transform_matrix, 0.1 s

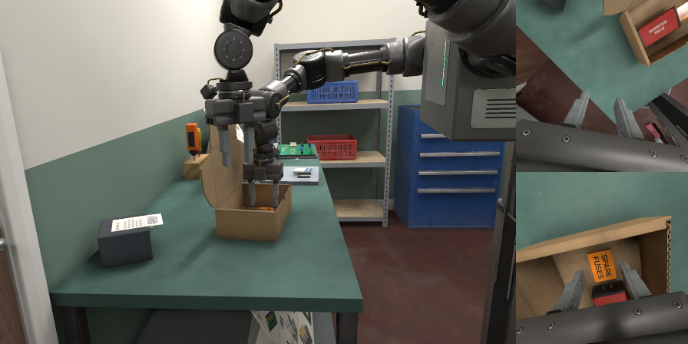R 566 -60 42, 0 0 -100, -100 1 0, 56. L 545 249 240, 1 -1 -100, -71 -71 0, 40. Base. Camera 329 951 396, 24 -94 -24, -97 -23 -4
right matrix: -0.008 -1.000 0.002 0.566 -1.000 0.008 -0.002 -0.060 0.002 -0.002 -1.000 0.042; gripper: 0.056
left matrix: 0.706 -0.708 0.006 0.545 -0.708 -0.706 -0.005 0.249 0.008 -0.001 -1.000 0.240; gripper: 0.040
base: 0.000 0.000 0.000

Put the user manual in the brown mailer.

right matrix: -0.007 -1.000 0.000 0.565 -1.000 0.007 -0.002 -0.065 0.002 0.000 -1.000 0.096
left matrix: 0.706 -0.708 0.007 0.544 -0.708 -0.706 -0.005 0.249 0.009 -0.001 -1.000 0.241
